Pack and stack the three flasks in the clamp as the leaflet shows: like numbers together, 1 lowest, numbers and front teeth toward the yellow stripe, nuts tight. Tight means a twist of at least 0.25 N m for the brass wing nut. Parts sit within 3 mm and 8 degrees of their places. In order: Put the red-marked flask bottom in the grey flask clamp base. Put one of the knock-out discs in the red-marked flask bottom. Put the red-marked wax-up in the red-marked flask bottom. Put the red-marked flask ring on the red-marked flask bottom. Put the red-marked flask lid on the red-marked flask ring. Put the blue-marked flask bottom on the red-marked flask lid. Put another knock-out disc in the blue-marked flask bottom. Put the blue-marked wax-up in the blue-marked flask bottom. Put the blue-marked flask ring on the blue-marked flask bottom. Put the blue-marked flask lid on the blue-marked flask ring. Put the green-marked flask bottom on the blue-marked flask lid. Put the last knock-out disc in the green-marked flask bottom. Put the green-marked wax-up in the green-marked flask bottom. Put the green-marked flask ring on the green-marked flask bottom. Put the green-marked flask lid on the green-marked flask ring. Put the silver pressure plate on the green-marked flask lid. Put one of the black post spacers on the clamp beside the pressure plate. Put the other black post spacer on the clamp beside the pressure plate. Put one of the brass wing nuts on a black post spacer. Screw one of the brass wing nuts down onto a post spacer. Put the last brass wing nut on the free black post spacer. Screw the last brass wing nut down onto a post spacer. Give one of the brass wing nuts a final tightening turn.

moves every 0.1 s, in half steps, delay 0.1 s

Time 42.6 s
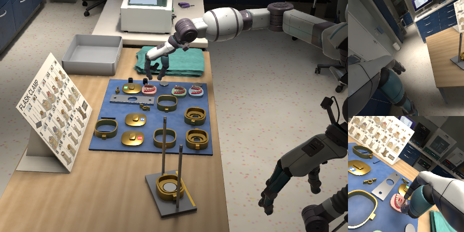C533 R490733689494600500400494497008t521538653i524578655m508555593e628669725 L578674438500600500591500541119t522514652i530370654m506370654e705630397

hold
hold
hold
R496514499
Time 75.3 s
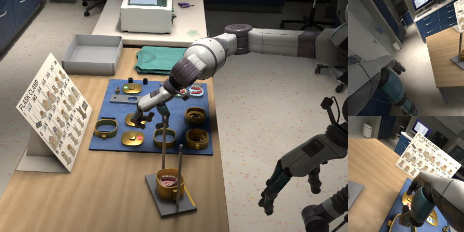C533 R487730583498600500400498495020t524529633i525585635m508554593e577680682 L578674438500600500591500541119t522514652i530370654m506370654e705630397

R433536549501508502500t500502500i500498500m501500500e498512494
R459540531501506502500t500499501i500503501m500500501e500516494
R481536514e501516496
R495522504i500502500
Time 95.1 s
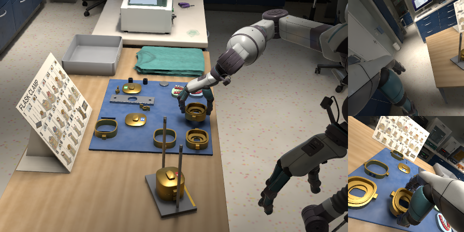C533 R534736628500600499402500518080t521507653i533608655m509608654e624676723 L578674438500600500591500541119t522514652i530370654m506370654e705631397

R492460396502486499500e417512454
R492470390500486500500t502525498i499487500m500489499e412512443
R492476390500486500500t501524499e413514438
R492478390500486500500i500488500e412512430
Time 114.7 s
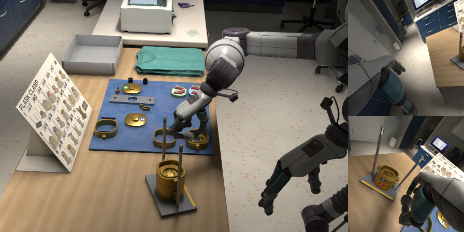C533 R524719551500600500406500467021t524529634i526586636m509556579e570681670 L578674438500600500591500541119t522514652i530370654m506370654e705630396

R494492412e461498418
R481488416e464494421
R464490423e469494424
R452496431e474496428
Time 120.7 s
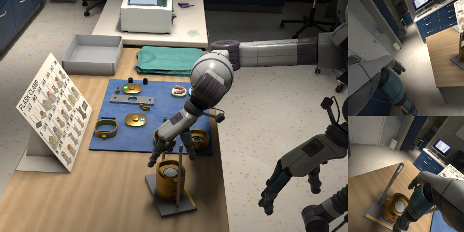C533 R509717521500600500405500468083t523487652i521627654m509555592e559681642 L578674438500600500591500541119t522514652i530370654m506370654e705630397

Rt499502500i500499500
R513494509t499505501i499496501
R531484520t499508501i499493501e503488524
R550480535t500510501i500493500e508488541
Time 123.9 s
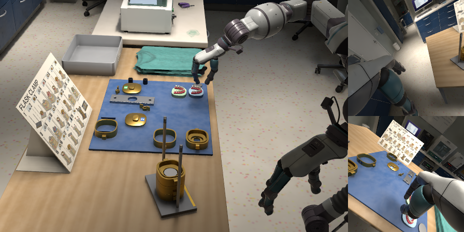C533 R542724673494600500400494493008t522537653i524578654m509555592e669656735 L578674438500600500591500541119t522514652i530370654m506370654e706630397

R509538600499506502500
R507542571
R501540539502504499500
R500526513502502499500
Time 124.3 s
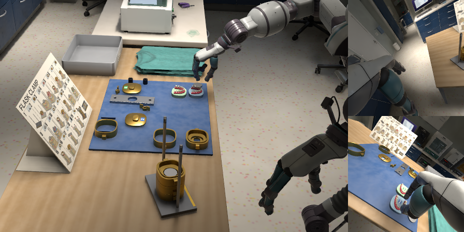C533 R544732688493600499400493496008t522537653i524578654m509555592e675652735 L578674438500600500591500541119t522514652i530370654m506370654e706630397

R499512502
R500502500
hold
hold
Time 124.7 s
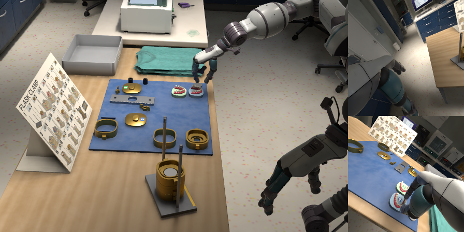C533 R543734688493600500400493496008t522537653i524578654m509555592e675652735 L578674438500600500591500541119t522514652i530370654m506370654e705630397

hold
R499514496
R498526494
R498538494
R499538496
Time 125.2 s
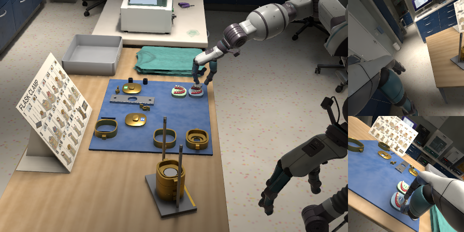C533 R543736688494600500400494496008t522537653i524578654m509555592e674653735 L578674438500600500591500541119t522514652i530370654m506370654e705630397

R501536498
R500528500
R500516500
hold
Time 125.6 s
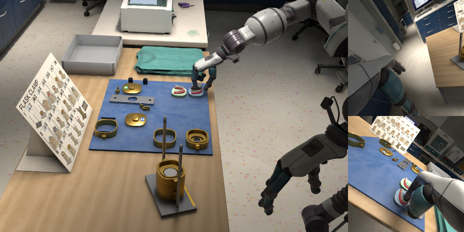C533 R543744687493600500400493496008t522537653i524578654m509555592e672655735 L578674438500600500591500541119t522514652i530370654m506370654e705630397

Ri500501501
hold
hold
Rt499504500i500497500
R500502500i500495500
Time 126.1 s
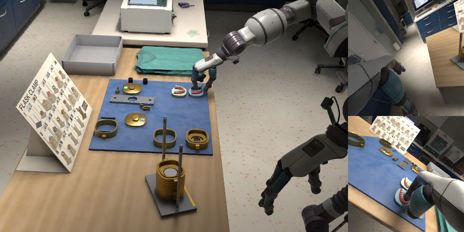C533 R543744687493600500400493496008t522537653i524578655m509555592e672655735 L578674438500600500591500541119t522514652i530370654m506370654e705630397

Ri501495500
R500502500t500503501i501494500
Rt500503501i501493500
Rt500504500i500493499
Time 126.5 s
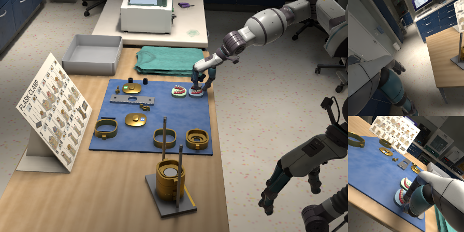C533 R543743687493600500400493496002t521542653i524573656m509555592e672655735 L578674438500600500591500541119t522514652i530370654m506370654e705630397

Rt500506499i501492499
Ri501494498
Rt501510497i502490496m500500497
Rt502514495i503485494m500499496
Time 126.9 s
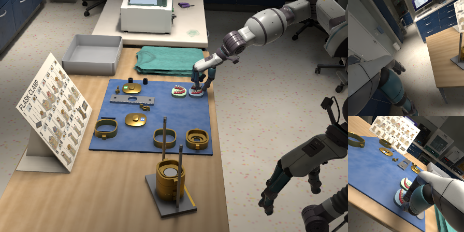C533 R543743687493600500400493496000t521543654i524570656m509555592e672655735 L578674438500600500591500541119t522514652i530370654m506370654e705630397

Rt502515495
Ri502485495m500500496
Rm500500496
Rm500500496
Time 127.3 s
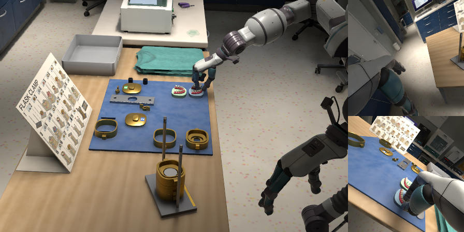C533 R543744687493600500400493496000t521544653i524570655m509554587e672655735 L578674438500600500591500541119t522514652i530370654m506370654e705630397

Rm500500496
hold
R500500500m500500496
R499484498
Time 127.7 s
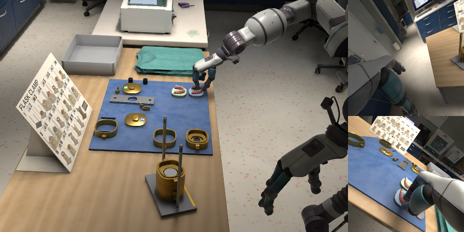C533 R543744687493600500400493496000t521544653i524569655m509554582e672655735 L578674438500600500591500541119t522514652i530370654m506370654e705630397

R499462490m500501497
R497436468500498500500
R495422441500496500500t502509497i502490496m500501498
R490426417501494502500t502511497i502488496m500501499
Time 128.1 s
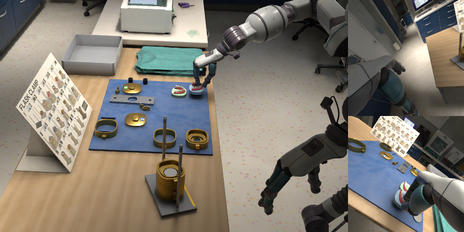C533 R543733681493600500400493495000t521545653i524570655m509555579e672654735 L578674438500600500591500541119t522514652i530370654m506370654e705630397

R487442402501494502500t501512496i502487495
R485458394500494500500t501514496i502485495
R484466390500494500500
R485476388498492501500e420532491
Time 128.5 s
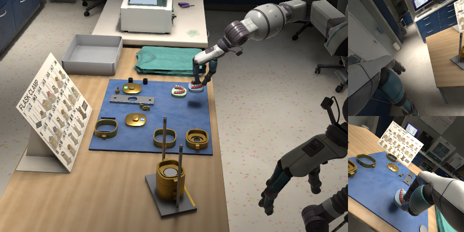C533 R540723660492600500401492491000t521545653i524570655m509556579e660660735 L578674438500600500591500541119t522514652i530370654m506370654e705631396

R486482385499492502500t502513496e414532484
R485486381501492502500e404530481
R487494381500492500500
R484492384500492500500
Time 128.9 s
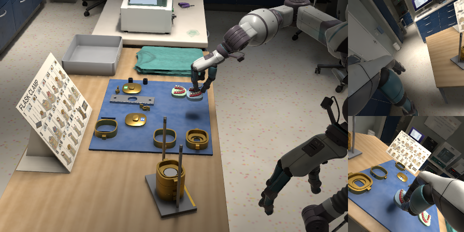C533 R538720639491600499401491486000t521545653i524570655m509556579e647665732 L578674438500600500591500541119t522514652i530370654m506370654e705630396

R486492385498494501500
R486488385499494502500
R488488384499492502500e397530449
R488488383501492502500e392526440
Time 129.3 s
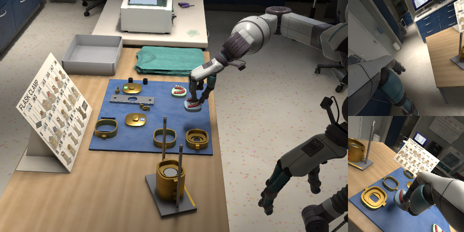C533 R535718616491600498402491482000t521545653i524570655m509556579e626672724 L578674438500600500591500541119t522514652i530370654m506370654e705630396

R486486383501492502500e392524432
R484486384501492502500e394522423
R484488384499494502500e402520423
R486488383499494502500e406520415
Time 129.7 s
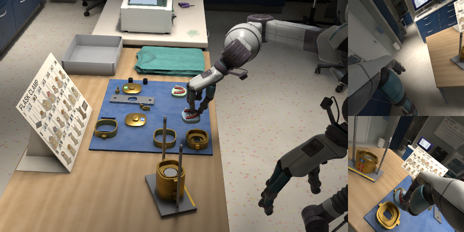C533 R532715589490599498404490476000t521545653i524570655m509556579e599678706 L578674438500600500591500541119t522514652i530370654m506370654e705630396

R488490384501492502500e410518410
R492490383500492500500e414512409
R494490383498494501500e421508405
R494490383499494502500e427508403
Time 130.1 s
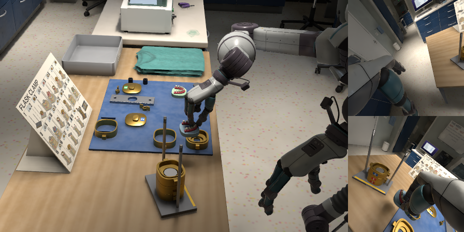C533 R530714568490599497405490472000t521545653i524570655m509556579e585681692 L578674438500600500591500541119t522514652i530370654m506370654e705630396

R492490383499492502500e433502401
R485492388499492502500
R474486393499492502500
R463486405499494502500
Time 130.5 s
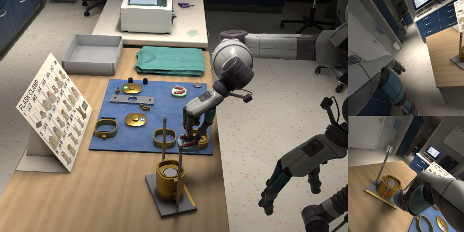C533 R527712545489599496406488467000t521545653i524570655m509556579e571682672 L578674438500600500591500541119t522514652i530370654m506370654e705631396

R453488418499494502500e465490425
R448498430499494502500e473490439
R447508443
R462522463499498502500
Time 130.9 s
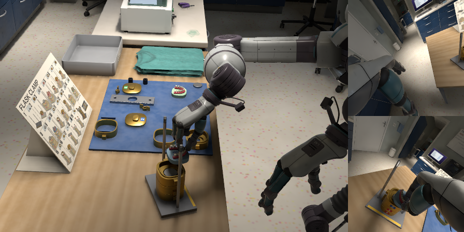C533 R517711527489599496408488463000t521545653i524570655m509556579e562680652 L578674438500600500591500541119t522514652i530370654m506370654e705631396

R478528484
R493520498
hold
R501498502
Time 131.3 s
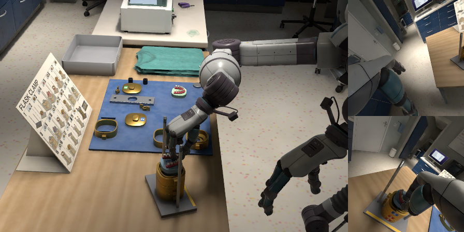C533 R514715524488599496408487463000t521545653i524570655m509556579e562683650 L578674438500600500591500541119t522514652i530370654m506370654e705631397

hold
hold
hold
hold
R500500500500498500500
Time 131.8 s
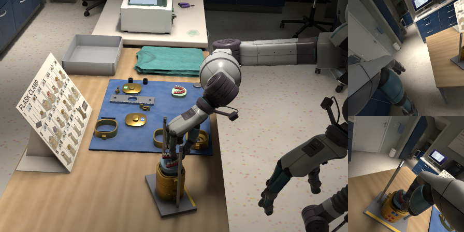C533 R514715524488599496408487463000t521545653i524570655m509556579e562683650 L578674438500600500591500541119t522514652i530370654m506370654e705631397

R500502500499494498500
R498504499499492498500
R498508499499494498500
R499510498501496498500
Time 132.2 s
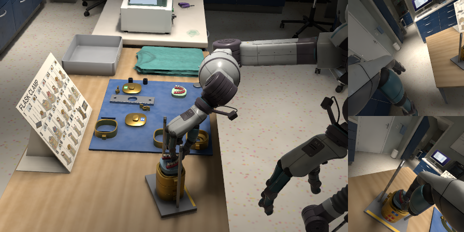C533 R514716524489599495410488459000t521545653i524570655m509556579e562683651 L578674438500600500591500541119t522514652i530370654m506370654e705631397

R500510500
R500508500
R500510500
R500510500
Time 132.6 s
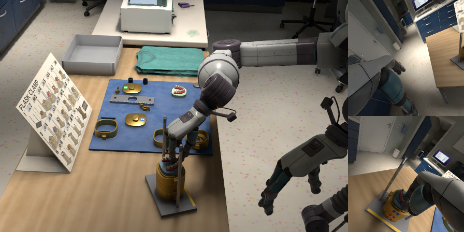C533 R514718524490599496410489458000t521545653i524570655m509556579e563684651 L578674438500600500591500541119t522514652i530370654m506370654e705631397

R500510500
R500510500
R500510500
R500510500
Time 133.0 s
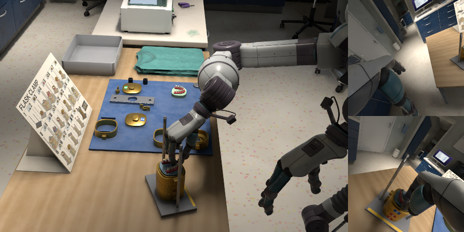C533 R514720524490599496410489458000t521545653i524570655m509556579e563686651 L578674438500600500591500541119t522514652i530370654m506370654e705631397

hold
hold
R500500500
hold
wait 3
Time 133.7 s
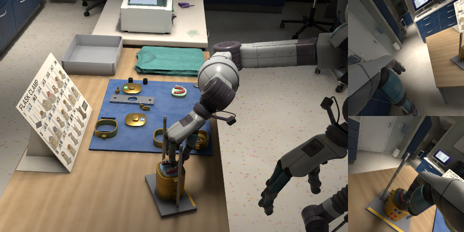C533 R514721524490599496410489458000t521545653i524570655m509556579e563686651 L578674438500600500591500541119t522514652i530370654m506370654e705631397

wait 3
Rt501509497i502490496
Rt500503499i500497499
Rt500499500i500501500
hold
Rt500499500
Rt500499500i500500499
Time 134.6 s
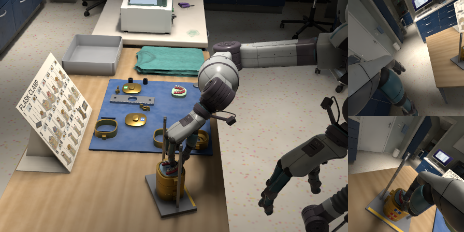C533 R514721524490599496410489458000t521543653i524572656m509556579e563686651 L578674438500600500591500541119t522514652i530370654m506370654e705631397

Rt500497500i499503500
Rt500494500i499508500m500500502
Ri499507500m500498508
Rt501497500i500504500m500499506
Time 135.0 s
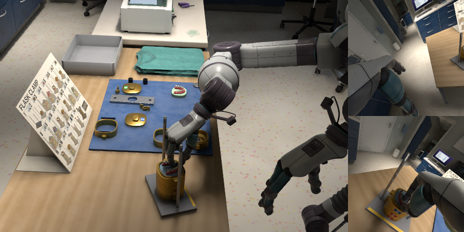C533 R514721524490599495410489458008t521538653i523577655m509555581e563686651 L578674438500600500591500541119t522514652i530370654m506370654e705631397

Rt500501500i500500499m500499509
Ri500499500m500500506
R500496500m500500506
R500482500503500495500
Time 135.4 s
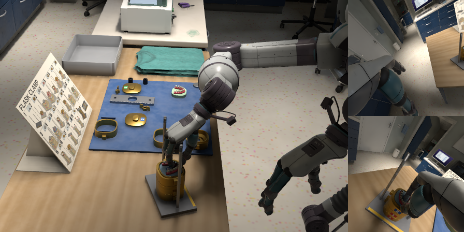C533 R514721524490599495410489458007t521539653i523578655m509554590e563686651 L578674438500600500591500541119t522514652i530370654m506370654e705631397

R498466499505500488500m500500502
R498454499506500486500
R498454499506500486500m500500501
R499470498503500491500
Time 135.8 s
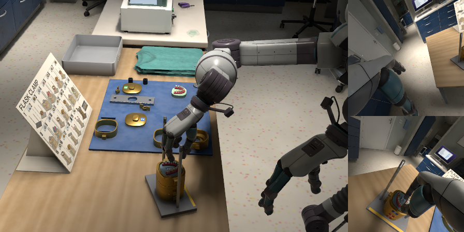C533 R514713524498600499409498458006t521539653i523578655m509554592e561680647 L578674438500600500591500541119t522514652i530370654m506370654e705631397

R499488498
hold
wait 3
Rt500498501i500503501m500500502
Rt500486502i500517502m499502516
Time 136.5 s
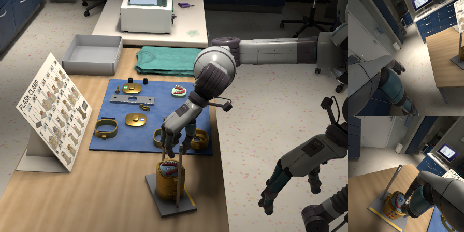C533 R514711524500600500409500458007t521539653i523578655m509554593e560679647 L578674438500600500591500541119t522514652i530370654m506370654e705631397

Rt500467503i502530503m498514541
Rt501459500i505542499m499551556
Rt501461496i508534497m501566544
Rt500476495i508523495m502559521
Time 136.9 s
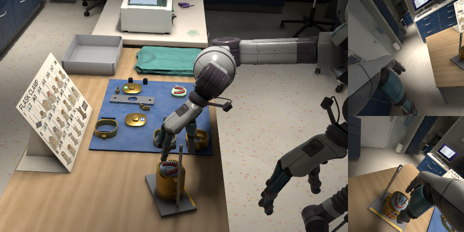C533 R514711524500600500409500458073t521504656i526614657m507581644e560679647 L578674438500600500591500541119t522514652i530370654m506370654e705631397

Ri506510497m502533503
Rm501515500
hold
hold
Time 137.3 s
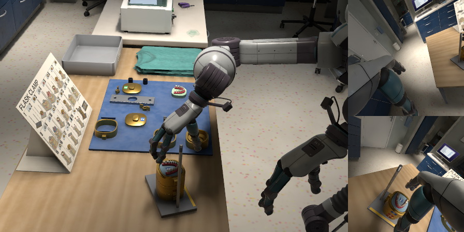C533 R514711524500600500409500458119t521487652i533625655m509630655e560679647 L578674438500600500591500541119t522514652i530370654m506370654e705631397

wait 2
R516496510t500507501i500501499m500498500
R532492524500504500500t500510501i500498499m500494500e506492525
R552498541500508500500m500491500e513496542
R564508554500510500500t500505500m500495500e519506551
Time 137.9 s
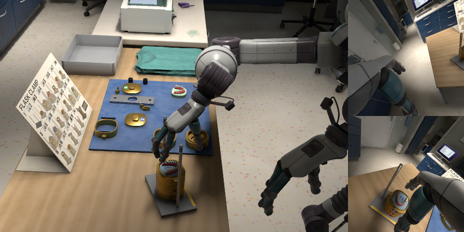C533 R517711526500600500409500459113t521492653i533623656m509628655e561679649 L578674438500600500591500541119t522514652i530370654m506370654e705631397

R565516564502512499500i501498499m500495500e524512558
R552518570501512498500t500502500i500499500m500499500e527512561
R527518575501514498500t500500501i500497500m500496500e530510564
R502520583501514498500e532508566
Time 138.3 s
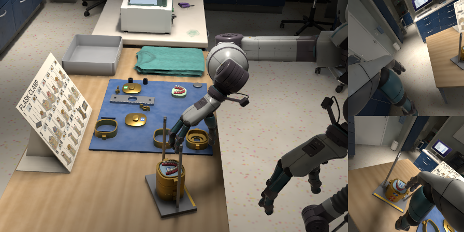C533 R530713540500600500406499467103t521498653i534621654m509621655e567681664 L578674438500600500591500541119t522514652i530370654m506370654e706630397

R479520584502514499500t500499500e533506563
R465522584502514499500e535508561
R455520587500516500500e536504558
R450526592499518498500e539504559
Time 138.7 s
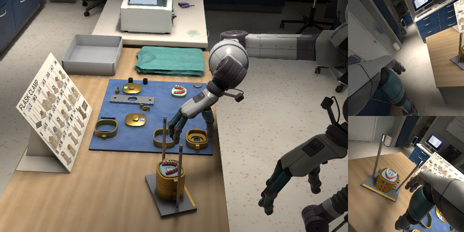C533 R526717555499600500403499476101t521497653i533619654m509619655e572682674 L578674438500600500591500541119t522514652i530370654m506370654e706630397

R445528596500518500500e540506557
R445532596500518500500e538506551
R445534596500518500500e537506547
R447532593500518500500e535504542
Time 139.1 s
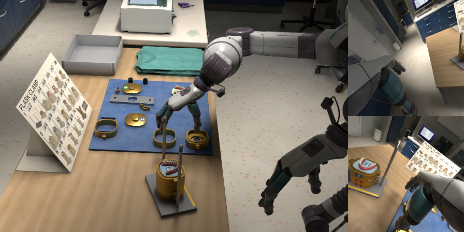C533 R515723574500600500401500488102t521497653i533619654m509619655e580684686 L578674438500600500591500541119t522514652i530370654m506370654e706630397

R452536583501518502500e531506533
R461544566501514502500
R477546540
R489538518500504500500
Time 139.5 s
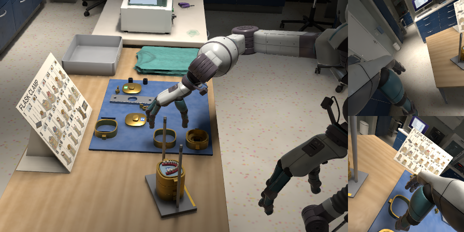C533 R505731592500600500400500500102t521497653i533619654m509619655e588686694 L578674438500600500591500541119t522514652i530370654m506370654e705630397

R497522505
hold
hold
hold
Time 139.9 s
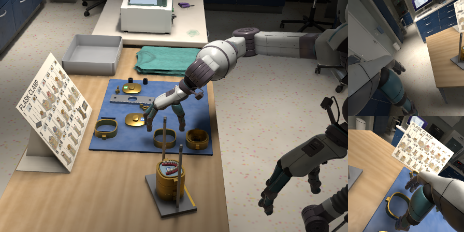C533 R504735593500600499400500502102t521497653i533619654m509619655e588687694 L578674438500600500591500541119t522514652i530370654m506370654e705630397

hold
R498514499
R495528497
R496538499502498499500
R498538499
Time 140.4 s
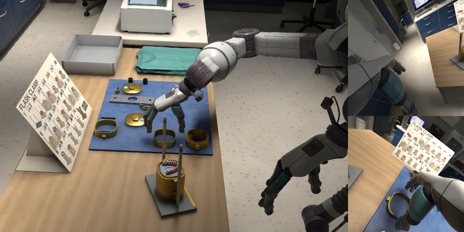C533 R503739593500600500400500501102t521497653i533619654m509619655e588690693 L578674438500600500591500541119t522514652i530370654m506370654e705630397

R500536500e504512501
R500528500e502506501
R500514500
hold
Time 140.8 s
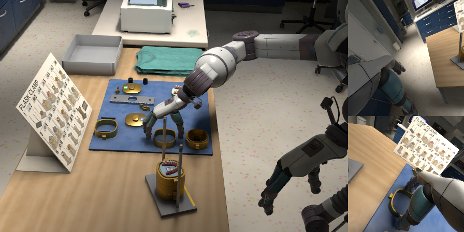C533 R503745593501600500400501501102t521497653i533619654m509619655e589691693 L578674438500600500591500541119t522514652i530370654m506370654e705631397

R500500500
hold
Rt500503500i500497500m500498500
Rt500506500i500494500m500495500
Rt500509500i500491500m500492500
Rt500510500i500490500m500490500
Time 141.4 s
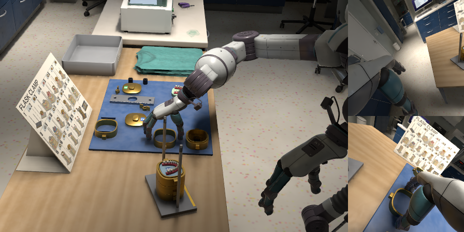C533 R503746593500600500400500501097t521499653i533616654m509617655e589691693 L578674438500600500591500541119t522514652i530370654m506370654e705631397

Rt500505500i500494500m500495500
Rt500499500i500495500m500495500
Rt500507501
Rt501522500i500489500m500491499
Rt502536497i499484500m500486498
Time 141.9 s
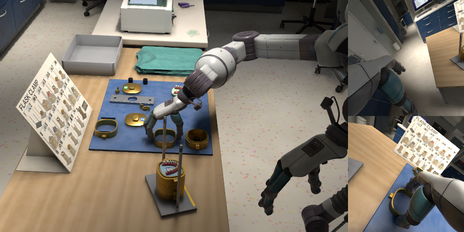C533 R503746593500600500400500501082t521505653i533608654m509608655e589691693 L578674438500600500591500541119t522514652i530370654m506370654e705631397

Rt502538495i499482499m500484497
Ri499481499m499483497
Rt502534496i499482499m499484497
Rt502531497i499483499m499485498
Rt502527498i499485500m500487498
Rt501524499i499487500m500489499
R500498500t501522499i499488500m500490499
R501480498t501521499
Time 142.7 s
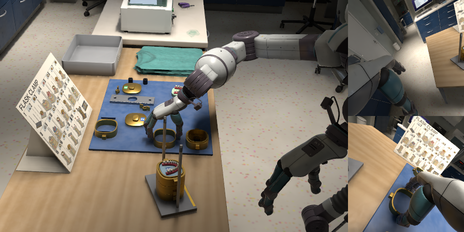C533 R503746593500600500400500501080t521507653i534608655m509608655e589691693 L578674438500600500591500541119t522514652i530370654m506370654e705631397

R504460493t501522499
R512436476499496502500t501523499
R524428453500494500500
R535432429500490500500e466476470
